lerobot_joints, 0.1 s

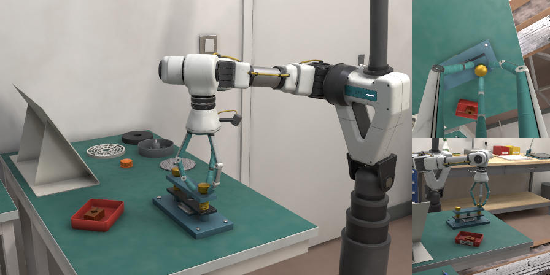R joints 105 14 -83 56 -89 101 -167, 672 -5 112, 0 0 -100, 87 50 0, 40, tips 0 -26 199, 23 13 200, -23 13 200. Torso joints 254. Camera 1344 970 607, -55 -78 -30, -82 57 -1
{"j1.pos": 104.8, "j2.pos": 14.0, "j3.pos": -83.3, "j4.pos": 56.2, "j5.pos": -88.7, "j6.pos": 101.2, "j7.pos": -167.3, "grip.pos": 23, "thumb_x.pos": 0.0, "thumb_y.pos": -26.5, "thumb_z.pos": 199.5, "index_x.pos": 22.6, "index_y.pos": 13.1, "index_z.pos": 199.6, "middle_x.pos": -22.6, "middle_y.pos": 13.0, "middle_z.pos": 199.7, "t1.pos": 254.3}

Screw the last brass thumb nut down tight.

{"j1.pos": 104.9, "j2.pos": 14.0, "j3.pos": -83.2, "j4.pos": 56.2, "j5.pos": -88.7, "j6.pos": 101.3, "j7.pos": -166.3, "grip.pos": 17, "thumb_x.pos": 0.0, "thumb_y.pos": -21.4, "thumb_z.pos": 199.5, "index_x.pos": 18.6, "index_y.pos": 10.1, "index_z.pos": 199.6, "middle_x.pos": -17.6, "middle_y.pos": 10.0, "middle_z.pos": 199.7, "t1.pos": 254.3}
